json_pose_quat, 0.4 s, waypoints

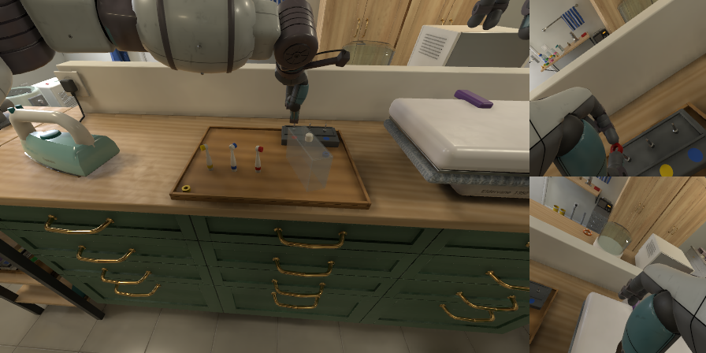R 730 -186 321, 0 0 -100, 100 0 0, 119, tips 21 -14 152, 30 130 154, 6 130 155. L 840 129 72, 2 0 -100, -97 -24 -2, 3, tips 24 -41 133, 27 -75 135, 8 -54 86. Camera 257 26 345, 73 24 -65, 31 -95 0
{"right": {"position": [0.730, -0.186, 0.321], "rotation": [0.000, -0.707, -0.707, 0.000], "gripper": 0.119, "thumb": [0.021, -0.014, 0.152], "index": [0.030, 0.130, 0.154], "middle": [0.006, 0.130, 0.155]}, "left": {"position": [0.840, 0.129, 0.072], "rotation": [0.008, -0.786, 0.618, -0.007], "gripper": 0.003, "thumb": [0.024, -0.041, 0.133], "index": [0.027, -0.075, 0.135], "middle": [0.008, -0.054, 0.086]}}

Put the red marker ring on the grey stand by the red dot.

{"right": {"position": [0.730, -0.185, 0.321]}, "left": {"position": [0.839, 0.129, 0.064], "gripper": 0.001, "thumb": [0.024, -0.042, 0.133], "index": [0.027, -0.073, 0.134]}}
